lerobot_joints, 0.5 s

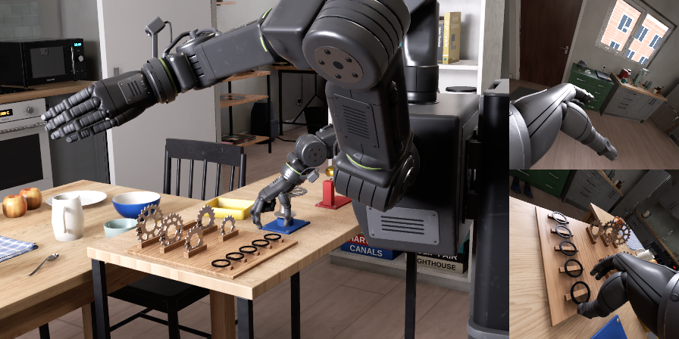R joints 88 82 -108 116 74 -35 10, 459 -315 45, 1 0 -100, 87 50 1, 52, tips 13 7 104, 20 71 105, 5 72 105, -8 34 55, -18 33 50. L joints 18 133 1 133 63 -71 169, 450 406 424, 89 4 -45, 4 -100 0, 81, tips 13 10 103, 18 -89 104, 3 -89 105, -11 -90 102, -24 -88 86. Torso joints 693. Base. Camera -186 1182 567, 41 -88 -23, -91 -41 -3
{"right_j1.pos": 88.5, "right_j2.pos": 82.4, "right_j3.pos": -108.3, "right_j4.pos": 116.5, "right_j5.pos": 74.3, "right_j6.pos": -35.4, "right_j7.pos": 9.6, "right_grip.pos": 64, "right_thumb_x.pos": 12.6, "right_thumb_y.pos": 6.9, "right_thumb_z.pos": 104.4, "right_index_x.pos": 20.3, "right_index_y.pos": 71.3, "right_index_z.pos": 105.5, "right_middle_x.pos": 5.5, "right_middle_y.pos": 71.6, "right_middle_z.pos": 105.2, "right_ring_x.pos": -8.4, "right_ring_y.pos": 33.8, "right_ring_z.pos": 55.4, "right_little_x.pos": -18.0, "right_little_y.pos": 33.1, "right_little_z.pos": 49.8, "left_j1.pos": 18.5, "left_j2.pos": 133.1, "left_j3.pos": 0.5, "left_j4.pos": 133.3, "left_j5.pos": 63.1, "left_j6.pos": -70.6, "left_j7.pos": 169.3, "left_grip.pos": 100, "left_thumb_x.pos": 12.6, "left_thumb_y.pos": 10.3, "left_thumb_z.pos": 103.3, "left_index_x.pos": 17.8, "left_index_y.pos": -89.0, "left_index_z.pos": 104.3, "left_middle_x.pos": 3.3, "left_middle_y.pos": -89.5, "left_middle_z.pos": 105.3, "left_ring_x.pos": -10.6, "left_ring_y.pos": -90.1, "left_ring_z.pos": 102.1, "left_little_x.pos": -23.7, "left_little_y.pos": -87.9, "left_little_z.pos": 85.8, "t1.pos": 693.0, "forward.pos": 0.0, "left.pos": 0.0, "turn_left.pos": 0.0}

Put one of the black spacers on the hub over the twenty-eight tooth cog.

{"right_j1.pos": 85.0, "right_j2.pos": 80.1, "right_j3.pos": -109.7, "right_j4.pos": 113.9, "right_j5.pos": 71.5, "right_j6.pos": -31.5, "right_j7.pos": 11.2, "right_grip.pos": 64, "right_thumb_x.pos": 12.6, "right_thumb_y.pos": 7.3, "right_thumb_z.pos": 104.3, "right_index_x.pos": 20.3, "right_index_y.pos": 71.5, "right_index_z.pos": 105.5, "right_middle_x.pos": 5.5, "right_middle_y.pos": 71.8, "right_middle_z.pos": 105.2, "right_ring_x.pos": -8.4, "right_ring_y.pos": 33.9, "right_ring_z.pos": 55.9, "right_little_x.pos": -17.4, "right_little_y.pos": 33.5, "right_little_z.pos": 49.1, "left_j1.pos": 18.5, "left_j2.pos": 133.1, "left_j3.pos": 0.5, "left_j4.pos": 133.3, "left_j5.pos": 63.1, "left_j6.pos": -70.6, "left_j7.pos": 169.3, "left_grip.pos": 100, "left_thumb_x.pos": 12.6, "left_thumb_y.pos": 10.3, "left_thumb_z.pos": 103.3, "left_index_x.pos": 17.8, "left_index_y.pos": -89.0, "left_index_z.pos": 104.3, "left_middle_x.pos": 3.3, "left_middle_y.pos": -89.5, "left_middle_z.pos": 105.3, "left_ring_x.pos": -10.6, "left_ring_y.pos": -90.1, "left_ring_z.pos": 102.1, "left_little_x.pos": -23.7, "left_little_y.pos": -87.9, "left_little_z.pos": 85.8, "t1.pos": 693.0, "forward.pos": -0.1, "left.pos": -0.1, "turn_left.pos": 0.0}
